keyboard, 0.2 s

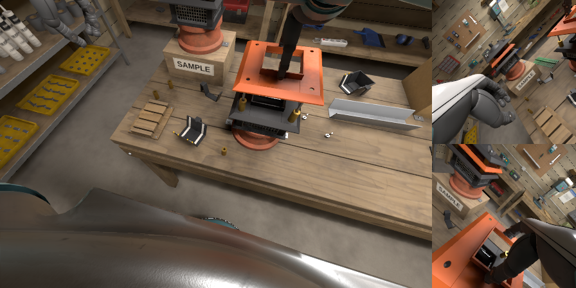R 150 232 338, 2 100 -1, 28 1 96, 85, tips 15 -1 125, 24 100 126, 7 98 125. L -272 195 362, 4 99 10, -36 10 -93, 21, tips 15 -29 125, 24 -65 126, 7 -65 125. Base. Camera 515, 0 88 47, 100 0 0

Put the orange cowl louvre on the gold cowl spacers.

R> f7 x15
